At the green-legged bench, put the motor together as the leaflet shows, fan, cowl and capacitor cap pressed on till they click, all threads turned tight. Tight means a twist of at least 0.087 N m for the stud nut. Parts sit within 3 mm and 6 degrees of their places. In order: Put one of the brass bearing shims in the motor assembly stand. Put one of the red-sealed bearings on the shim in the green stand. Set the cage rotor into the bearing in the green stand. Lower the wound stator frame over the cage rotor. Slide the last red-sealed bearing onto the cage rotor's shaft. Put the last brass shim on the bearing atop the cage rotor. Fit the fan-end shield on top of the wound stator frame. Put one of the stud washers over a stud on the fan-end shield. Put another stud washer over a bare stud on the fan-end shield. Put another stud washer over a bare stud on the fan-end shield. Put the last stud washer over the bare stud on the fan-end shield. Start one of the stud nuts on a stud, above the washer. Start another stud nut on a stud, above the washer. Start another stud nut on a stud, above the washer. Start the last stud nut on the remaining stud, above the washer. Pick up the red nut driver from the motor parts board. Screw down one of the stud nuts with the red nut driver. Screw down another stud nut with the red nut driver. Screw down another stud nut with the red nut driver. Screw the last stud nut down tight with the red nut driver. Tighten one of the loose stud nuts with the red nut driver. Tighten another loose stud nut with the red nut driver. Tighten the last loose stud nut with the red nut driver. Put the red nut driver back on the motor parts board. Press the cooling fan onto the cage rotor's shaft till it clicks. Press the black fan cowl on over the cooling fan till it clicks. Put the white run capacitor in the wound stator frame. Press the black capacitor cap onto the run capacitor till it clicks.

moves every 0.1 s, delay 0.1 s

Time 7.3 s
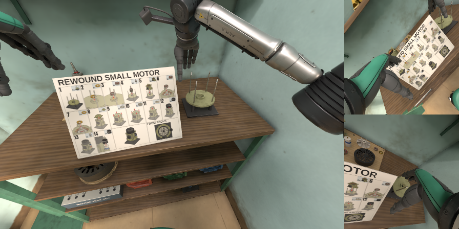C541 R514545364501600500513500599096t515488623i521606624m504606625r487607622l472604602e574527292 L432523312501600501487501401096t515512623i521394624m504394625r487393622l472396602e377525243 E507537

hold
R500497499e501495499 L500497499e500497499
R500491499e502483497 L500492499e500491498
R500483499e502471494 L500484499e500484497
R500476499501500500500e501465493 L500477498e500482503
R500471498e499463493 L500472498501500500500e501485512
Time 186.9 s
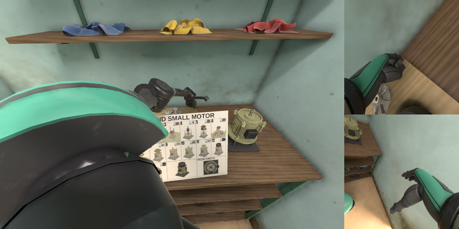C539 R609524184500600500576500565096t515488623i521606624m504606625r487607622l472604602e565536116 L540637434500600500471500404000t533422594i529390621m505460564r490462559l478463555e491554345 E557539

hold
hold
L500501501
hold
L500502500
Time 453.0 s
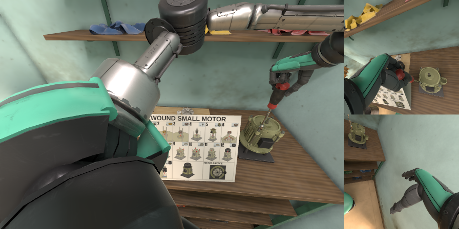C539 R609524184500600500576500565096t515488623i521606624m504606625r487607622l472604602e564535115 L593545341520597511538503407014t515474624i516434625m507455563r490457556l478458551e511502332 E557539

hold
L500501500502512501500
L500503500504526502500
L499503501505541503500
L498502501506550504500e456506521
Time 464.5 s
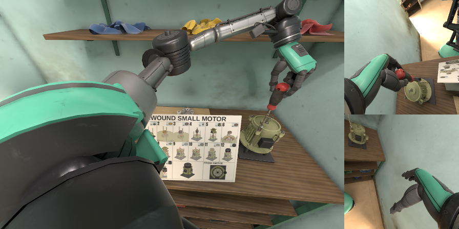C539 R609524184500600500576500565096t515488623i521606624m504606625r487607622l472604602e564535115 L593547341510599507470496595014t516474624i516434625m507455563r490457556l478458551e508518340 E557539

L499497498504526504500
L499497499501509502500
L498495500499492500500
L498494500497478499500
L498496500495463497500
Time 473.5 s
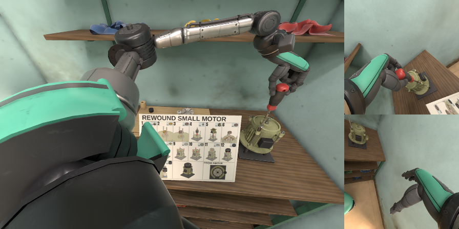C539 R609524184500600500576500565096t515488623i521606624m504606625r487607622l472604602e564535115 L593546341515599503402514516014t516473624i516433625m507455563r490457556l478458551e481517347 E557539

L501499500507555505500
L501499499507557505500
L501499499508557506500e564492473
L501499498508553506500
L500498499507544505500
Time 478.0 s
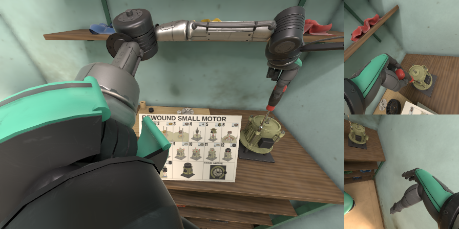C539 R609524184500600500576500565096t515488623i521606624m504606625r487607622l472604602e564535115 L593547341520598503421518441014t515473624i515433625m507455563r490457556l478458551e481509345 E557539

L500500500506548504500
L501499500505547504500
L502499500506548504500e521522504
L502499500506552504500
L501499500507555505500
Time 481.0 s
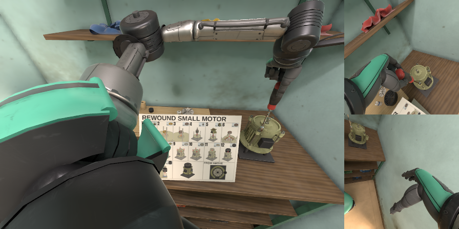C539 R609524184500600500576500565096t515488623i521606624m504606625r487607622l472604602e564535115 L592545341523597504455515412014t515473624i515433625m507455563r490457556l478458551e489508344 E557539

L501499499493446497500
L500498499495457498500e537487476
L499500499497474499500
L498499500499489500500
hold
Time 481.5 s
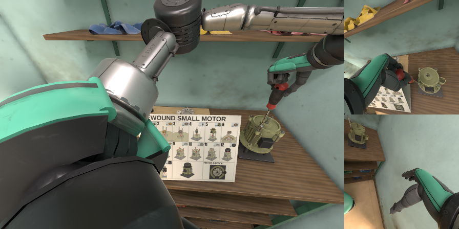C539 R609524184500600500576500565096t515488623i521606624m504606625r487607622l472604602e564535115 L592545341522597512533504406014t515473624i515433625m507455563r490457556l478458551e508502333 E557539

L499499500500500500500
hold
L501502500501510501500e492497503
L501505500503522502500
L499505501505537503500
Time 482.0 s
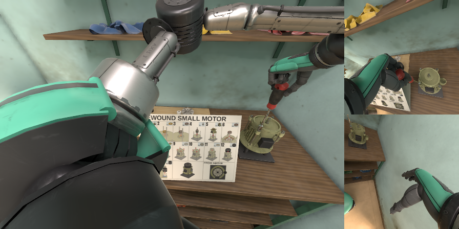C539 R609524184500600500576500565096t515488623i521606624m504606625r487607622l472604602e564535115 L593545341522597512533504406014t515473624i515433625m507455563r490457556l478458551e508501333 E557539

L498503501506548504500e458507521
L498503501507554505500
L500503501508556505500
L501503500508557505500e455520516
L502502500507557505500
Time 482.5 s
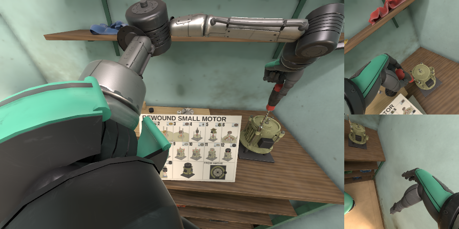C539 R609524184500600500576500565096t515488623i521606624m504606625r487607622l472604602e565535115 L593547341521597506455515412014t515473624i515433625m507455563r490457556l478458551e490506343 E557539

L502502500507554504500
L501501501506551504500
L500500501506548504500e494512504
L501500500505547504500
L501499500506548504500
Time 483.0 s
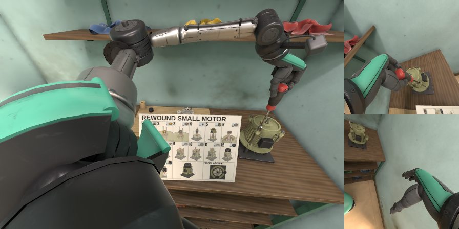C539 R609524184500600500576500565096t515488623i521606624m504606625r487607622l472604602e564535115 L593547341516599502402516485014t515473624i515433625m507455563r490457556l478458551e478514347 E557539

L501499500506551504500
L501499500507554505500
L502499500507556505500
L501499499508557505500
L501499499508557506500
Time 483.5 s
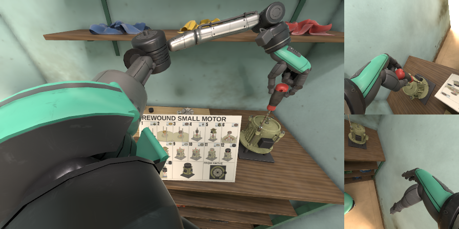C539 R609524184500600500576500565096t515488623i521606624m504606625r487607622l472604602e564535115 L593547341511599503428505569014t515473624i515433625m507455563r490457556l478458551e493519346 E557539

L500499498508555506500e566490467
L500499498507547505500
L500498499506535504500t503463484i507538481
L499497499
L499495500501501502500
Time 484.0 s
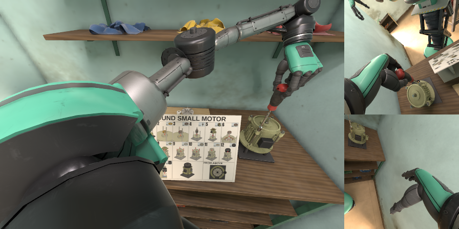C539 R609524184500600500576500565096t515488623i521606624m504606625r487607622l472604602e564535115 L593547341509599507500493600014t515473624i515433625m507455563r490457556l478458551e520517332 E557539

L498494501498484500500
L498495501496471498500
L498497502494455496500t508464485
L498499501492444495500e434505535
L498499501491438494500
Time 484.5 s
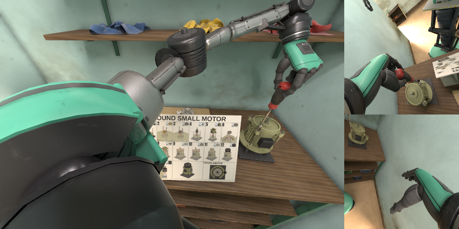C539 R609524184500600500576500565096t515488623i521606624m504606625r487607622l472604602e564535115 L593545341507600507482495598013t510473624i517433625m507455563r490457556l478458551e511518338 E557539

L498499499491438493500t509464484
L499500499491442493500
L499500499492446494500e457495505
L500500499492449495500
L500498499493451494500
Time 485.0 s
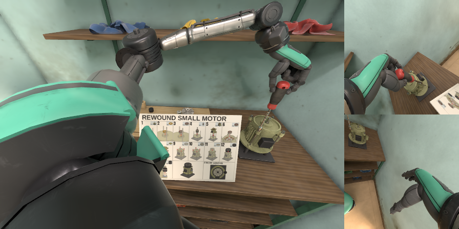C539 R609524184500600500576500565096t515488623i521606624m504606625r487607622l472604602e565535115 L593545341512599501407511535014t512473624i517433625m507455563r490457556l478458551e483518347 E557539

L499499499493452495500t509463484e491487497
L499499499494450495500e503480494
L499499500494448495500
L500499500493445495500e527477490
L500499500492442495500
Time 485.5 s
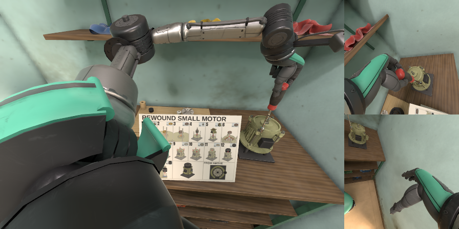C539 R609524184500600500576500565096t515488623i521606624m504606625r487607622l472604602e564535115 L593545341519598502415517450014t515473624i517433625m507455563r490457556l478458551e480510345 E557539

L501499500492439495500e549477481
L501499500492437495500
L500498500493442496500e552488475
L500499499494453498500
L499499499496469499500
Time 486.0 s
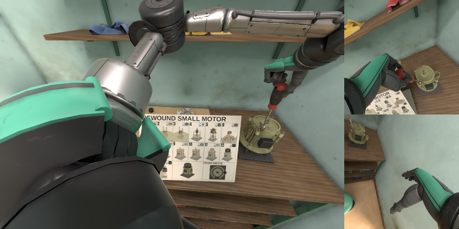C539 R609524184500600500576500565096t515488623i521606624m504606625r487607622l472604602e564535115 L593545341524597508501508400014t516474624i516434625m507455563r490457556l478458551e502502337 E557539

L499499499498485500500
hold
hold
hold
L500494500e499494497
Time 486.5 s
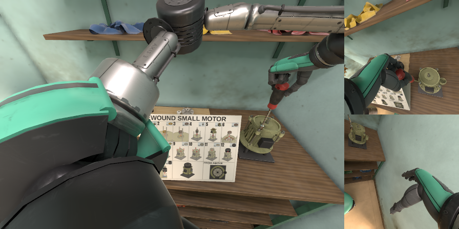C539 R609524184500600500576500565096t515488623i521606624m504606625r487607622l472604602e564535115 L593545341522597511538503407014t516474624i516434625m507455563r490457556l478458551e509502333 E557539

L500489500e498490495
L500486500e498488494
L499487500e498490495
L499488500e499492496
L500491500
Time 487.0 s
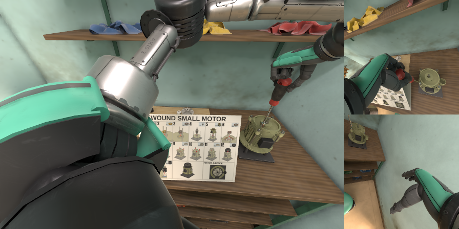C539 R609524184500600500576500565096t515488623i521606624m504606625r487607622l472604602e564535115 L593541341521597511537503407014t516474624i516434625m507455563r490457556l478458551e509498331 E557539

hold
hold
hold
B503498499
B510492497
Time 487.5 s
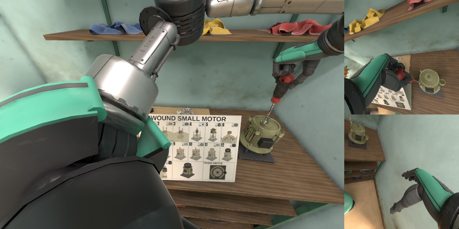C539 R609524184500600500576500565096t515488623i521606624m504606625r487607622l472604602e564535115 L593538341521597511537503407014t516474624i516434625m507455563r490457556l478458551e509497330 E557539

B520485493
B528478490
B532475489
B531476490
B525481492
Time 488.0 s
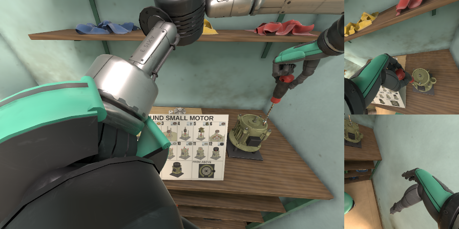C539 R609524184500600500576500565096t515488623i521606624m504606625r487607622l472604602e565535115 L593538341522597511537503407014t516474624i516434625m507455563r490457556l478458551e509497330 E557539

B514489495
hold
hold
hold
L500499500500500499500
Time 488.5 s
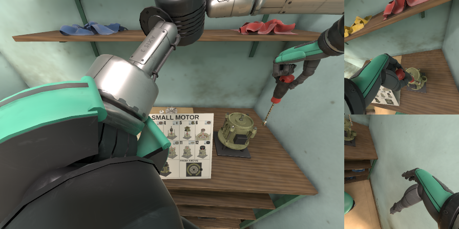C539 R609524184500600500576500565096t515488623i521606624m504606625r487607622l472604602e564535115 L593538341521597512537503407014t516474624i516434625m507455563r490457556l478458551e509497330 E557539

hold
hold
hold
hold
hold
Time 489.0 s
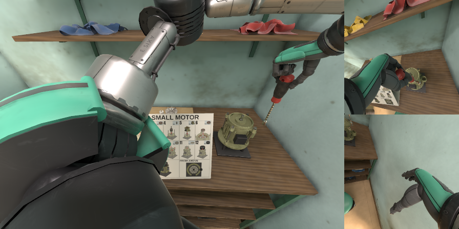C539 R609525184499600500576500565096t515488623i521606624m504606625r487607622l472604602e563535115 L593539341522597512537503407014t516474624i516434625m507455563r490457556l478458551e507497330 E557539

L494503503500498501500
L493507505500497502500
L494510506499497502500
L495509505499498501500
L496507503
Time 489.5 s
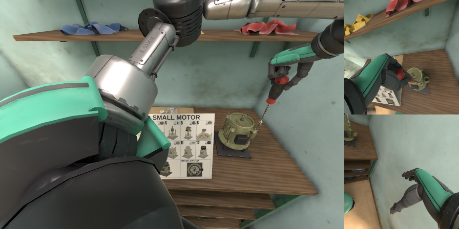C539 R609524184500600500576500565096t515488623i521606624m504606625r487607622l472604602e564535115 L591540342520597512540503408014t516474624i516434625m507455563r490457556l478458551e508498331 E557539

L498505501
L499502500
hold
hold
hold
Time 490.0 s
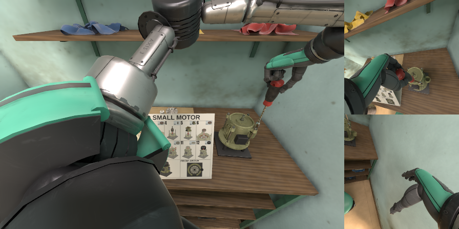C539 R609524184500600500576500565096t515488623i521606624m504606625r487607622l472604602e564535115 L590543343520597511541502409014t516474624i516434625m507455563r490457556l478458551e508499332 E557539

hold
L501501500501499500500
L502502499
L503503499
hold
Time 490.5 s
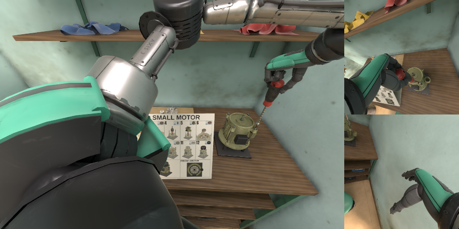C539 R609524184500600500576500565096t515488623i521606624m504606625r487607622l472604602e564535115 L590544343519597512542503409014t516474624i516434625m507455563r490457556l478458551e508499332 E557539

L501501500
hold
hold
hold
L500501500502512501500
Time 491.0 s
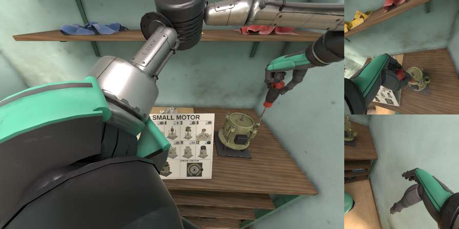C539 R609524184500600500576500565096t515488623i521606624m504606625r487607622l472604602e564535115 L591545343519597512542503409014t516474624i516434625m507455563r490457556l478458551e509499332 E557539

L500503500503526503500
L499504501505541504500e465501517
L498504501506550505500e456505520
L499504500507555505500e451511521
L500504500508556505500e452518520
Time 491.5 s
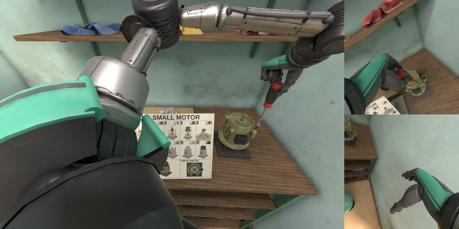C539 R609524184500600500576500565096t515488623i521606624m504606625r487607622l472604602e564535116 L591545344520598509492511401014t517474624i516434625m507455563r490457556l478458551e497500338 E557539

L501503501508557505500e455522517
L501503501508556505500
L501503501507553504500
L501503501506550504500
L501503501506548504500e494513504
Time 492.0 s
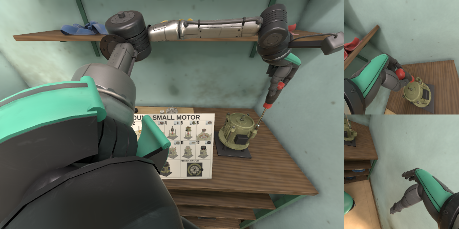C539 R609524184500600500576500565096t515488623i521606624m504606625r487607622l472604602e564535115 L591545343518598506414518453014t517474624i516434625m507455563r490457556l478458551e477510345 E557539

L502503501506547504500
L502502501506548504500e516519505
L502502501506552505500e530525505
L502502501506555505500
L501502500506557505500t503463484i506537482
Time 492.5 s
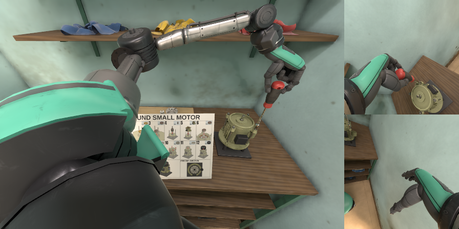C539 R609524184500600500576500565096t515488623i521606624m504606625r487607622l472604602e564535116 L591546344514599505407511536014t517474624i516434625m507455563r490457556l478458551e481518348 E557539

L501501500507557506500e557498486
L501500499508557506500
L501499498507554506500
L500499498506545505500
L500499498504533504500
